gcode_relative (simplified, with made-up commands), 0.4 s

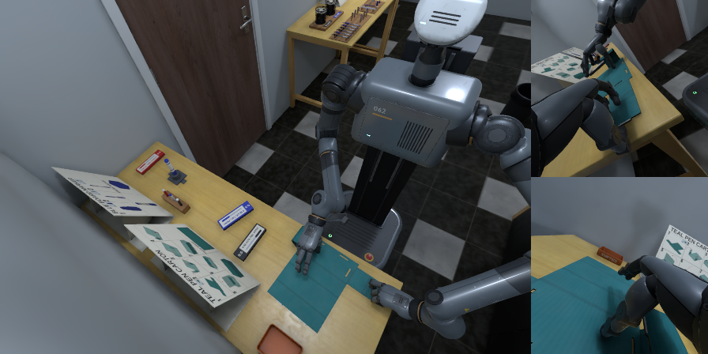R 496 -75 40, 40 19 -89, 92 -7 40, 96, tips 16 -12 122, 29 105 124, 6 107 125, -13 41 67. L 467 180 5, 1 -21 -98, -2 98 -21, 26, tips 17 -17 107, 27 -76 109, 6 -44 75, -13 -40 67. Base. Camera 791 52 1021, -43 -40 -81, -57 82 -10

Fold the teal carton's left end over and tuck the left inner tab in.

T1 G91 G1 X0.2 Y0.2 Z-3.0
T1 M100 (thumb) 0.1 -1.2 -0.2
T2 G91 G1 X0.4 Y0.2 Z-2.9 A0.0 B0.0 C0.0 S26.9
T2 M100 (thumb) 0.7 1.0 0.2
